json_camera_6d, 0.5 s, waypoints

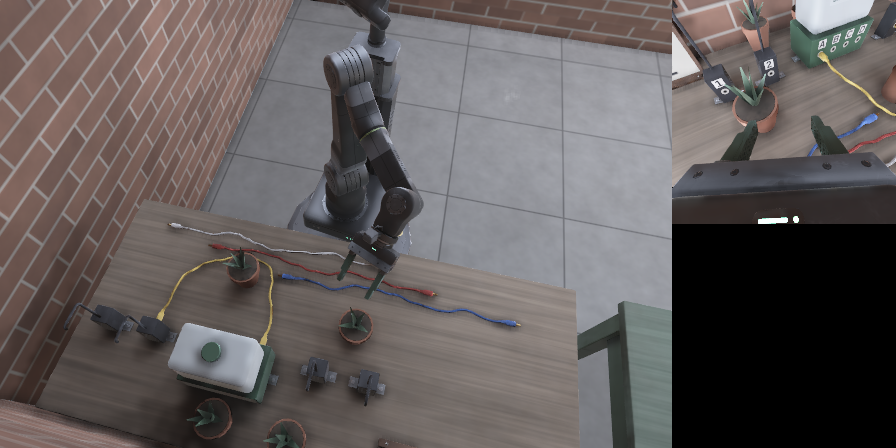R 47 147 1062, -46 86 24, -81 -51 28, 70. Base. Camera 1981, 0 -48 -88
{"arm": {"position": [0.047, 0.147, 1.062], "rotation": [-0.367, 0.065, -0.928, -0.811, -0.511, 0.285], "gripper": 0.070}, "base": [0.000, 0.000, 0.000]}

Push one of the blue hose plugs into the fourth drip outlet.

{"arm": {"position": [-0.009, 0.135, 1.086], "rotation": [-0.580, -0.012, -0.815, -0.551, -0.731, 0.402], "gripper": 0.028}, "base": [0.000, 0.000, 0.000]}
